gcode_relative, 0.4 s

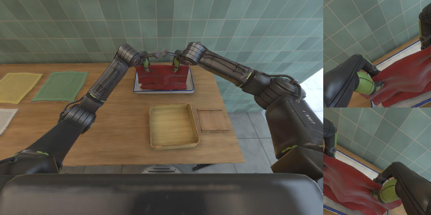R 627 -74 157, 18 14 -97, 98 -1 18, 1, tips 16 32 125, 24 50 126, 7 46 125, -10 43 56, -22 41 51. L 631 76 149, 18 -16 -97, -98 0 -18, 0, tips 16 -35 125, 25 -50 125, 6 -46 124, -10 -43 56, -22 -42 51. Base. Head 0 57. Camera 95 0 585, 54 0 -84, 0 -100 0

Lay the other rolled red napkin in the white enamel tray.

T1 G91 G1 X-0.1 Y-0.4 Z0.0 A0.0 B0.0 C0.0 S0.1
T2 G91 G1 X-0.1 Y-0.4 Z0.1
M100 (base) 3.5 -16.7 -0.1
